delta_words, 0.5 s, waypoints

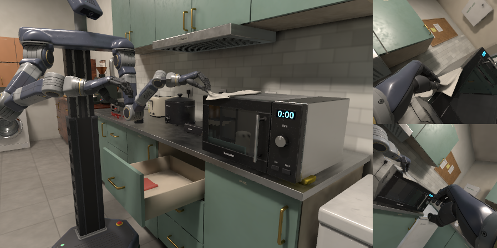R -218 78 850, 74 66 11, 66 -75 10, 30, tips 15 25 124, 21 69 125, 4 69 125, -13 70 122, -28 72 109. L 96 51 1104, 76 63 -14, -62 77 12, 0, tips 14 -42 126, 22 -53 126, 4 -51 127, -13 -47 121, -28 -49 109. Camera 1271, 0 19 98, 100 0 0

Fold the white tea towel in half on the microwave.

R right 91 down 3 away 70 cw 4 tipright 2 open 14t500493500i500507500m500507500r500507500l500507500 L right 19 up 18 away 1 tipnear 1 cw 19 tipleft 7 open 1t503479493i499509497m501507497r500500500l500499500
